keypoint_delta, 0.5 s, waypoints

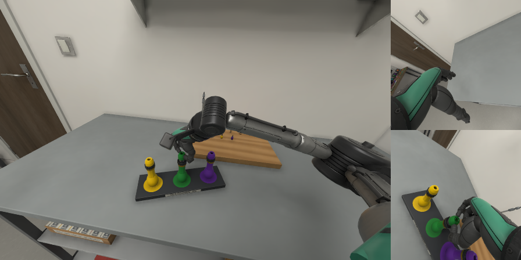R -26 302 331, 5 100 8, -64 -4 76, 11, tips 18 28 107, 18 64 108, 6 44 66, -10 42 59, -21 41 53. L -461 147 206, 0 100 0, 35 0 -94, 96, tips 15 12 123, 21 -106 124, 4 -106 125, -13 -107 122, -28 -104 102. Base. Head -20 23. Camera 435, 3 51 86, 100 -5 0

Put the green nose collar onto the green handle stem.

R500509501496500502502500495t500502498i501496498m500500500r500500500l500500500 L500500500 B500500500
